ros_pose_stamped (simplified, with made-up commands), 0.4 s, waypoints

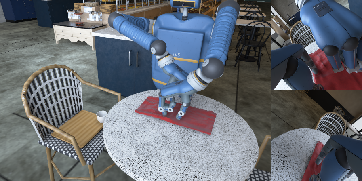R 648 171 792, 10 0 -99, 1 100 0, 25, tips 27 39 198, 28 110 200, 11 70 120, -19 65 106. L 786 169 793, 0 -1 -100, 1 100 -1, 25, tips 26 -39 198, 28 -110 200, 11 -70 120, -18 -65 107. Camera 1571 354 1345, -79 -39 -48, -45 90 1
right_pose: {position: {x: 0.6484, y: 0.1705, z: 0.7915}, orientation: {x: 0.006, y: 0.999, z: 0.002, w: 0.052}}
right_gripper: {position: 0.0251}
right_thumb: {thumb_x: 0.0266, thumb_y: 0.0392, thumb_z: 0.1983}
right_index: {index_x: 0.0277, index_y: 0.1103, index_z: 0.1997}
right_middle: {middle_x: 0.0108, middle_y: 0.0700, middle_z: 0.1195}
right_ring: {ring_x: -0.0185, ring_y: 0.0645, ring_z: 0.1063}
left_pose: {position: {x: 0.7865, y: 0.1693, z: 0.7925}, orientation: {x: 0.003, y: 1.000, z: -0.005, w: 0.002}}
left_gripper: {position: 0.0252}
left_thumb: {thumb_x: 0.0263, thumb_y: -0.0390, thumb_z: 0.1976}
left_index: {index_x: 0.0275, index_y: -0.1104, index_z: 0.1997}
left_middle: {middle_x: 0.0107, middle_y: -0.0699, middle_z: 0.1197}
left_ring: {ring_x: -0.0184, ring_y: -0.0646, ring_z: 0.1067}

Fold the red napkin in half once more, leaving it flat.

right_pose: {position: {x: 0.6482, y: 0.1709, z: 0.7721}, orientation: {x: 0.006, y: 0.999, z: 0.002, w: 0.052}}
right_gripper: {position: 0.0254}
right_thumb: {thumb_x: 0.0268, thumb_y: 0.0386, thumb_z: 0.1982}
right_index: {index_x: 0.0275, index_y: 0.1105, index_z: 0.1997}
right_middle: {middle_x: 0.0107, middle_y: 0.0699, middle_z: 0.1193}
left_pose: {position: {x: 0.7869, y: 0.1690, z: 0.7735}, orientation: {x: 0.002, y: 1.000, z: -0.005, w: 0.002}}
left_gripper: {position: 0.0256}
left_thumb: {thumb_x: 0.0266, thumb_y: -0.0394, thumb_z: 0.1977}
left_index: {index_x: 0.0270, index_y: -0.1113, index_z: 0.1999}
left_middle: {middle_x: 0.0104, middle_y: -0.0702, middle_z: 0.1200}
left_ring: {ring_x: -0.0184, ring_y: -0.0646, ring_z: 0.1068}
